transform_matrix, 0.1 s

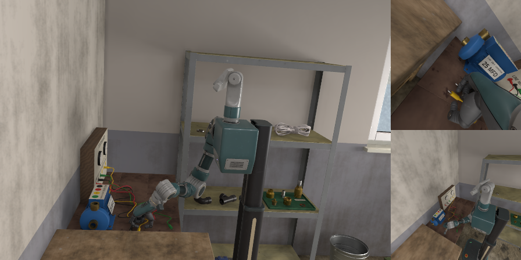R 432 101 22, -4 -10 -99, 100 -9 -3, 12, tips 18 28 106, 17 66 107, 6 43 74, -10 40 66, -21 39 59. Base. Camera 414 1512 851, -13 -96 -24, -99 11 8
matrix: 0.082 0.996 -0.038 0.432 0.991 -0.086 -0.104 0.101 -0.107 -0.029 -0.994 0.022; gripper: 0.012; thumb: 0.018 0.028 0.106; index: 0.017 0.066 0.107; middle: 0.006 0.043 0.074; ring: -0.010 0.040 0.066; little: -0.021 0.039 0.059
base: 0.000 0.000 0.000

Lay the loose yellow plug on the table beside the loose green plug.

matrix: 0.083 0.996 -0.036 0.436 0.992 -0.086 -0.096 0.100 -0.099 -0.027 -0.995 0.018; middle: 0.006 0.043 0.075
